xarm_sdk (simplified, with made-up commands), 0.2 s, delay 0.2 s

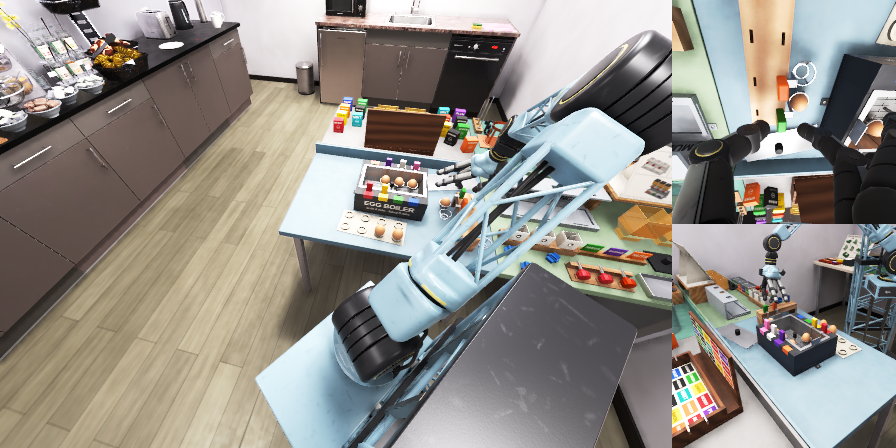R 218 -729 923, 21 -11 -97, 79 61 10, 37, tips 0 -32 176, 30 124 157, 0 29 178, -30 122 159. Camera -2 153 1583, 48 -41 -77, -65 -76 0
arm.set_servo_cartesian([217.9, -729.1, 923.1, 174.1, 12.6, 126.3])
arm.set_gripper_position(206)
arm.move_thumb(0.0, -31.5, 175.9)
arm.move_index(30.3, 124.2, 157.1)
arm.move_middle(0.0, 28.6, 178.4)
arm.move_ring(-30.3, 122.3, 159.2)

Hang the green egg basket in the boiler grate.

arm.set_servo_cartesian([225.7, -740.4, 916.1, 174.3, 0.8, 126.3])
arm.set_gripper_position(118)
arm.move_thumb(0.0, -23.7, 175.9)
arm.move_index(30.3, 123.6, 157.7)
arm.move_middle(0.0, 20.5, 177.4)
arm.move_ring(-30.3, 124.0, 157.4)
